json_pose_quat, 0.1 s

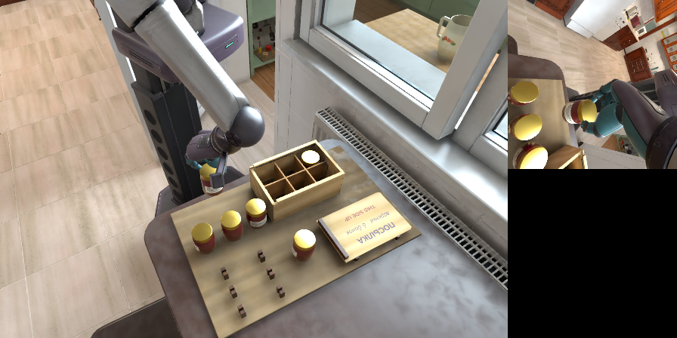R 337 -177 194, -12 24 -96, -90 -43 0, 27, tips 16 18 124, 15 77 126, 6 44 64, -10 41 57, -22 41 52. Base. Camera 792 -482 817, -46 46 -76, 74 68 -4
{"arm": {"position": [0.337, -0.177, 0.194], "rotation": [0.072, -0.836, 0.531, 0.114], "gripper": 0.027, "thumb": [0.016, 0.018, 0.124], "index": [0.015, 0.077, 0.126], "middle": [0.006, 0.044, 0.064], "ring": [-0.010, 0.041, 0.057], "little": [-0.022, 0.041, 0.052]}, "base": [0.000, 0.000, 0.000]}

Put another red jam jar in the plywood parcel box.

{"arm": {"position": [0.362, -0.113, 0.192], "rotation": [0.074, -0.836, 0.531, 0.116], "gripper": 0.013, "thumb": [0.016, 0.032, 0.122], "index": [0.016, 0.062, 0.123], "middle": [0.006, 0.045, 0.063], "ring": [-0.011, 0.042, 0.056], "little": [-0.021, 0.041, 0.051]}}
